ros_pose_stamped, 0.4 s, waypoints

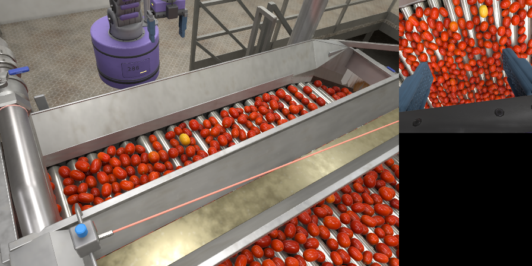R 570 8 587, 0 -1 -100, 0 100 -1, 94. Base. Camera 1393 -316 1109, -57 34 -75, 43 90 9
pose: {position: {x: 0.5702, y: 0.0075, z: 0.5874}, orientation: {x: 0.001, y: -1.000, z: 0.004, w: 0.002}}
gripper: {position: 0.0940}
base: {forward: 0.0000, left: 0.0000, turn_left: 0.000}

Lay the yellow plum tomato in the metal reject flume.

pose: {position: {x: 0.5687, y: 0.0055, z: 0.5882}, orientation: {x: 0.000, y: -1.000, z: 0.002, w: 0.001}}
base: {forward: 0.0008, left: 0.0540, turn_left: 0.078}
